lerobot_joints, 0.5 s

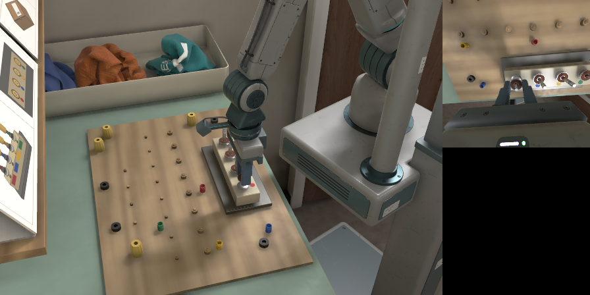R joints -77 25 4 131 -3 25 14, 122 364 87, -1 -1 -100, 93 -36 0, 25. Torso joints 517. Base. Camera -544 916 867, 63 -46 -63, -59 -81 0
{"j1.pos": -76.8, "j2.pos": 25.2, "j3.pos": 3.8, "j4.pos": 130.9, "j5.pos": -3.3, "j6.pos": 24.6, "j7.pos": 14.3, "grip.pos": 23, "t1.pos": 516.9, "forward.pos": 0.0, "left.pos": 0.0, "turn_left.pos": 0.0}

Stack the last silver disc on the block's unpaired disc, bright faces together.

{"j1.pos": -77.1, "j2.pos": 27.8, "j3.pos": 3.4, "j4.pos": 131.0, "j5.pos": -3.8, "j6.pos": 21.9, "j7.pos": 14.7, "grip.pos": 18, "t1.pos": 516.9, "forward.pos": 0.1, "left.pos": 0.0, "turn_left.pos": 0.0}
